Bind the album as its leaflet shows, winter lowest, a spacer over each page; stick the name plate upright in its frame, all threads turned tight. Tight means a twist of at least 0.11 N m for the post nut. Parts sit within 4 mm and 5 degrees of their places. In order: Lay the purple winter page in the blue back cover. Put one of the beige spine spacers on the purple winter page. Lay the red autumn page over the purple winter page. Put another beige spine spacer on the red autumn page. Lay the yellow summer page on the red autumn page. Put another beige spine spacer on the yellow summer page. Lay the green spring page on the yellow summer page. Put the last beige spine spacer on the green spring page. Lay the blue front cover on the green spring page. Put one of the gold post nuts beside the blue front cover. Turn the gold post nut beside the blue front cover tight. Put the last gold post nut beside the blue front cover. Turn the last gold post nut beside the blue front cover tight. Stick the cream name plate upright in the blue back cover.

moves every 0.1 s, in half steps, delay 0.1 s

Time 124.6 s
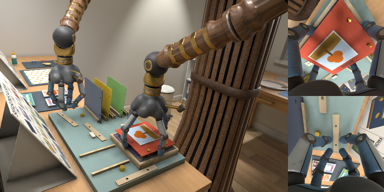C523 R428609468500600501400500497036t500472679i528500679m500527679r473500679e444479553 L512616429496600502559504419174t500596679i581499679m499402679r417499679e581482377

R501544503 L502498501500498500500t500502500i502500500m500498500r498500500
R501534503 Lt500503500i503500500m500497500r497500500
R504528501 Lt500506500i512500500m500492500r487500500
R504520501 L501496503t500506501i521500500m500491500r481501500
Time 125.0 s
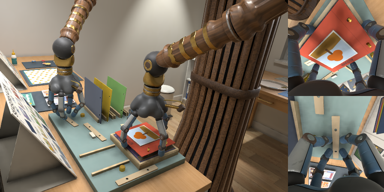C523 R427619468500600500400500497036t500472679i528500679m500527679r473500679e447485550 L512615429496600502559504420179t500599679i584499679m499399679r414499679e581482377

R503510503 L502490501t500511500i523501500m501493500r480501500
R501502503t500503500i498500500m500497500r503500500 L502484501r486501499
Rt500505500i495500500m500495500r505500500 L502472501
L505460497t500501500i501500500
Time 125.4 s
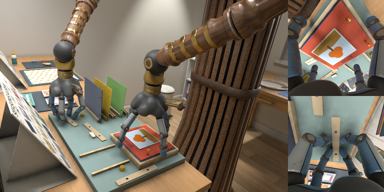C523 R427622468500600500400500497035t500472679i528500679m500527679r473500679e449487549 L512613429496600502559504420195t500610679i609500679m500390679r392500679e582481376

Rt500505500i495500500m500495500r506500500 L516454478495498503500t500498500
Rt500505500i495500500m500495500r506500500 L528454459492494506500
Rt500505500i495500500m500495500r506501500 L540458439489490507500e554462469
Rt500505500i494500500m500494500r507501499 L547462425487488508500e562460470
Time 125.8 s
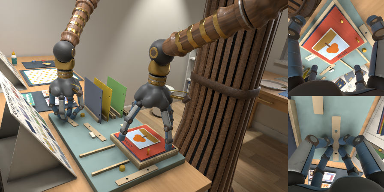C523 R427622469500600501400500497025t500478679i523500679m500522679r476499679e448487549 L514605426495600500560503420195t500610679i610500679m500390679r390500679e587475372

Rt500506499i500500499m500499499r508501498 L550462422486488510500
Rt500501499i500500499r509501498 L550462422486488510500
Rt500503499i495499498m499495498r505501498 L548462421484488510500
R501504498t500506497i490499496m499489496r510500495 L548462423484488510500
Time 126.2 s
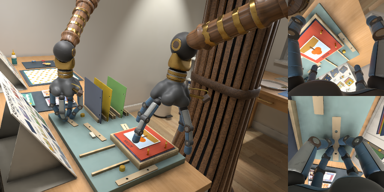C523 R427622469500600501400500497020t500481680i522501680m501521680r478500681e448487549 L524597409488599489567500426195t500610679i610500679m500390679r390500679e604467365

R501492498 L548460423484488510500e569464488
R503480499 L550460424484488510500
R501466503498498499500t500505497 L550462424485488508500
R503456503498496499500e485472508 L552462424484488510500
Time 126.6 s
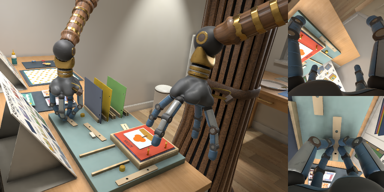C523 R427620468500600500400500497017t500482679i520503679m503518680r480497680e448486549 L536587388481595475574497433195t500610679i610500679m500390679r390500679e622459363

R501434503500492500500e478458510 L551460426484488510500
R501414503500488500500e474448517 L549460425484488510500
R506402500500482500500e472438516 L544464428484488510500
R517400493501478498500e476438509 L540466433487488508500
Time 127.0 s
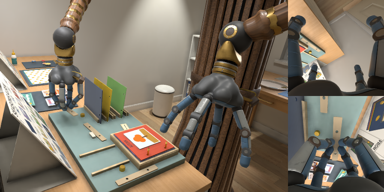C523 R428609468499600500400499493016t500482679i519504679m503518679r481496679e442477554 L545580373478591465580496440195t500610679i610500679m500390679r390500679e639452363

R545418479501472498500e484452491 L533474450489492507500
R570442464501466498500e493468468 L523482467492494506500
R588468455503464499500e503486451 L511490485
R594488448502466501500e511500439
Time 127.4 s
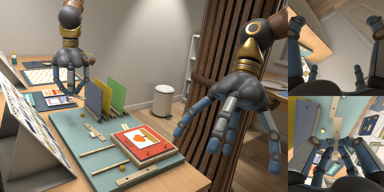C523 R434590465499600499403499474016t500482679i519504679m503518679r481496679e438465554 L553573359475586456584496446195t500610679i610500679m500390679r390500679e651449366

R596498449500466500500e515506433 L501498503498500499500
R597500451501466498500e518508437
R595498453501468498500e522508431 L501498504
R597498451501468498500e525506428
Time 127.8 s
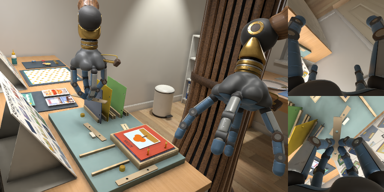C523 R457587451499600500415500447016t500482679i519504679m503518679r481496679e441465541 L554572358475585454584496447195t500610679i610500679m500390679r390500679e651449366

R597498451498466499500e528506427
R597498451498466499500e532508426
R596498451500466500500e536510426
R594500450500468500500e541510425
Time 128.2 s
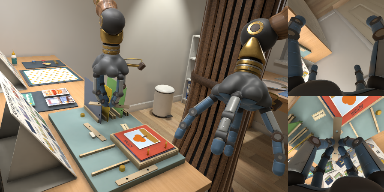C523 R479587440500600500432500427016t500482679i519504679m503518679r481496679e446465526 L554572358475585454585496447195t500610679i610500679m500390679r390500679e651449366

R596500451498468499500e545510424
R597498451498466499500e549508425
R597498451498466499500e555512425
R593500452500468500500e559512428
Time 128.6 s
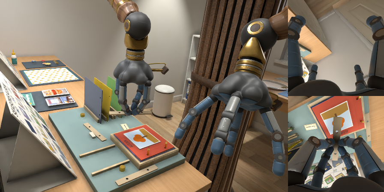C523 R500587428500600500453500412016t500482679i519504679m503518679r481496679e456467509 L554572358475585454585496447195t500610679i610500679m500390679r390500679e651449366

R587516457500466500500e564518432
R575536461498468499500e565528441
R545560477498476499500e556540463
R516574495498482499500e543548484
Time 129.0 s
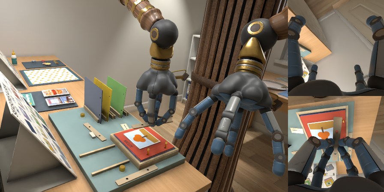C523 R519592418500600501476501403016t500482679i519504679m503518679r481496679e469470494 L554573358475585454585496447195t500610679i610500679m500390679r390500679e651449366

R501562504e529542495
R498542506498496499500
R498520506
R499504504
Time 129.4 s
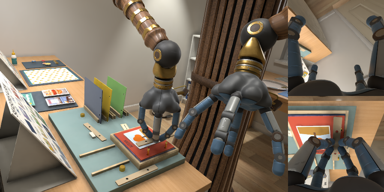C523 R521605417500600501485501401016t500482679i519504679m503518679r481496679e476479492 L554573358475585454584496447195t500610679i610500679m500390679r390500679e651449366

hold
hold
hold
hold
